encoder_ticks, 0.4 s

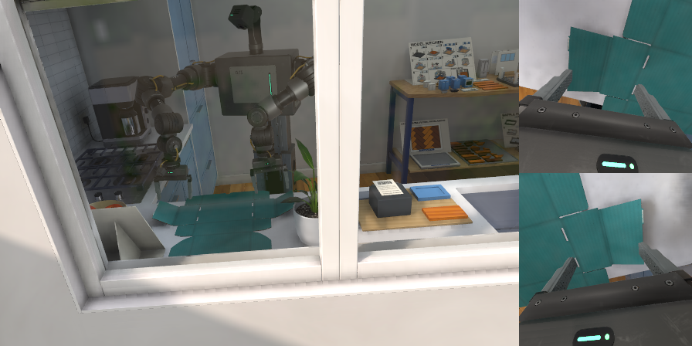R joints 95 17 -116 74 -67 5 -48, 631 -203 88, 11 -5 -99, 28 -96 8, 110. L joints 101 14 -122 100 -65 1 11, 524 159 89, 8 10 -99, 29 -95 -8, 110. Torso joints 861. Base. Camera 1764 536 779, -85 -29 -43, -28 96 -9
3130,2240,729,2887,1289,2101,1499,110,3197,2205,660,3186,1311,2057,2173,110,861,0,0,2048

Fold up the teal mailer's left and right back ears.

3099,2173,723,2645,1365,2199,1376,60,3187,2254,656,3084,1378,2025,2039,69,861,0,0,2048
